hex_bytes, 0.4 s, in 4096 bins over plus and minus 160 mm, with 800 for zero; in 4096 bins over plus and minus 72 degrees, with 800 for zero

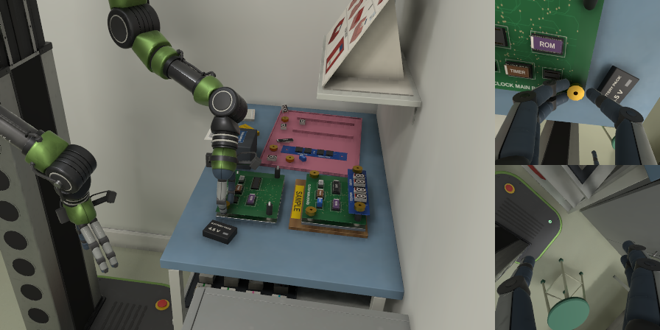R -332 721 815, 23 96 -17, 59 -28 -75, 126, tips 0 -75 146, 12 74 147, -12 74 147. L -45 659 933, 0 100 0, -11 0 -99, 25, tips 0 22 145, 12 -20 146, -12 -20 147. Base. Camera 1503, 1 51 86, 100 -2 0

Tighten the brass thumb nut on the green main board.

8008008008008008000008008008008008008008008008007FA7F87F88007FB8F4F7F8007D37F680081A7F88008227F7800800800
